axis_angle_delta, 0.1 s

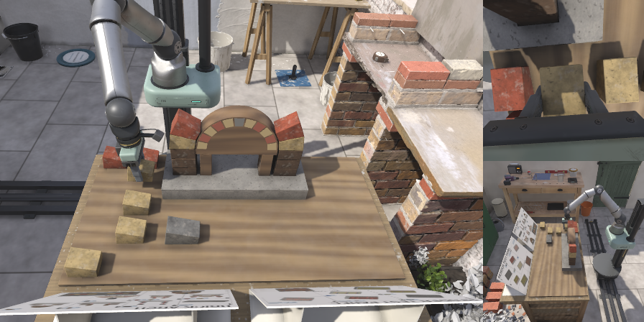R 601 -40 79, 0 9 -100, 100 -1 0, 56. Base. Camera 1344 181 858, -71 9 -70, 6 100 7

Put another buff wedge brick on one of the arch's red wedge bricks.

position: -0.1 0.6 5.9; rotation: -1.00 0.03 0.01 3.3; gripper: 4.6
base: 0.0 0.0 0.0
